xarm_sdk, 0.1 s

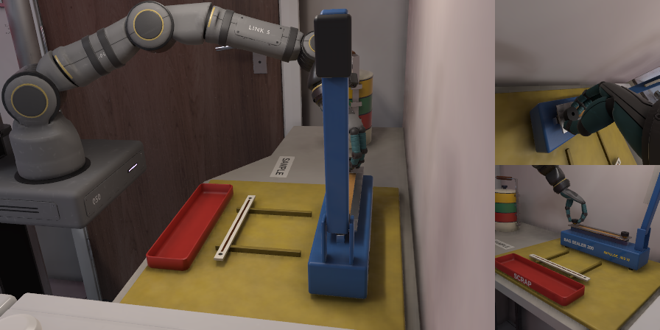R 656 74 119, 0 0 -100, 58 -81 0, 23, tips 12 20 105, 18 56 105, 4 55 106. Base. Camera 716 -824 491, -26 89 -39, 97 25 -7
arm.set_servo_cartesian([655.6, 73.5, 119.1, 179.9, -0.1, 35.4])
arm.set_gripper_position(242)
arm.move_thumb(12.1, 19.9, 104.6)
arm.move_index(17.7, 56.2, 105.3)
arm.move_middle(3.6, 54.7, 105.5)
base.move(0.0, 0.0, 0.0)

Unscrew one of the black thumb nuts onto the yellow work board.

arm.set_servo_cartesian([655.8, 74.3, 121.6, 179.9, -0.1, 41.3])
arm.set_gripper_position(57)
arm.move_thumb(13.5, 34.2, 101.6)
arm.move_index(17.7, 51.3, 103.8)
arm.move_middle(3.7, 53.9, 104.4)
base.move(0.0, 0.1, 0.0)
